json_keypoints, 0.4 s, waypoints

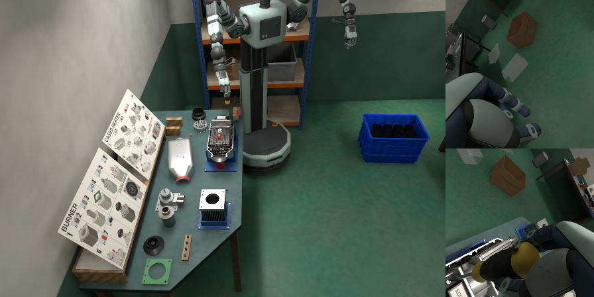R 512 -461 1119, -1 -5 -100, 99 -13 0, 22, tips 13 20 104, 20 58 106, 5 52 104, -8 36 47. L 453 329 1152, -1 1 -100, -95 30 1, 5, tips 13 -26 104, 13 -52 106, 5 -36 63, -9 -34 56. Base. Camera 1854 -951 2060, -70 23 -68, 38 92 -7
{"right": {"points": [512.3, -454.9, 1238.6, 490.6, -458.5, 1118.8, 532.6, -464.0, 1118.8], "thumb": [12.8, 19.8, 104.1], "index": [19.9, 57.7, 105.6], "middle": [5.1, 51.8, 104.0], "ring": [-8.5, 36.4, 46.8]}, "left": {"points": [453.9, 327.5, 1271.6, 441.1, 332.8, 1151.8, 465.0, 325.2, 1151.5], "thumb": [12.9, -26.4, 104.3], "index": [13.1, -51.9, 105.7], "middle": [5.5, -36.4, 62.7], "ring": [-8.5, -34.0, 55.5]}, "base": [0.0, 0.0, 0.000]}

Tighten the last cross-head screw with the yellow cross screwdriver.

{"right": {"points": [511.9, -455.7, 1237.7, 507.4, -470.7, 1117.9, 526.0, -451.0, 1117.8], "thumb": [15.3, 41.1, 97.9], "index": [17.3, 40.2, 99.8], "middle": [5.2, 48.0, 102.3], "ring": [-8.4, 36.4, 46.8]}, "left": {"points": [455.1, 327.2, 1271.2, 442.0, 332.7, 1151.4, 466.1, 325.0, 1151.1], "thumb": [12.8, -25.6, 104.9], "index": [12.8, -52.1, 105.4], "middle": [5.4, -36.7, 62.9], "ring": [-8.5, -34.0, 55.6]}, "base": [0.1, 0.1, 0.000]}
